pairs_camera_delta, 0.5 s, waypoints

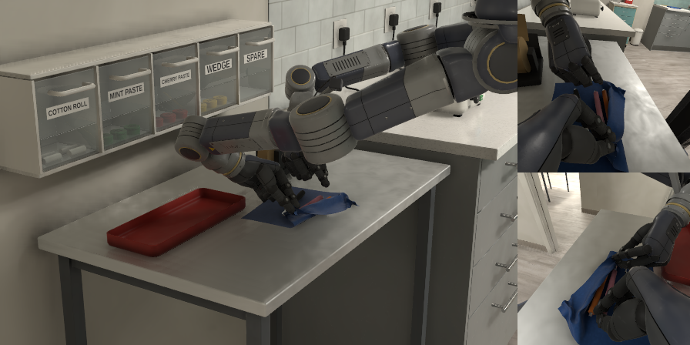R 136 20 1675, 47 88 4, -55 33 -77, 0, tips 11 40 123, 20 48 125, 6 44 69, -10 41 61, -21 40 55. L 64 64 1571, 60 80 -6, -41 25 -88, 0, tips 14 -38 126, 23 -48 125, 8 -49 126, -10 -43 56, -22 -42 51. Base. Camera 1443, -1 -95 -31

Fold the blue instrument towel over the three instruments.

R: position x=+15 y=-12 z=-3 rotation rx=+5.3 ry=+2.3 rz=+6.9 thumb thumb_x=+1 thumb_y=+3 thumb_z=-1 index index_x=+0 index_y=+3 index_z=+0 middle middle_x=+0 middle_y=+0 middle_z=+1 ring ring_x=+0 ring_y=+0 ring_z=+0 little little_x=+1 little_y=+0 little_z=+0 | L: position x=+1 y=-1 z=+0 rotation rx=+0.0 ry=+0.0 rz=+0.1 thumb thumb_x=+2 thumb_y=-19 thumb_z=-7 index index_x=-3 index_y=+8 index_z=-3 middle middle_x=-2 middle_y=+9 middle_z=-5 ring ring_x=+0 ring_y=+0 ring_z=+0 little little_x=+0 little_y=+0 little_z=+0 | base forward=+0 left=+0 turn_left=+0.0
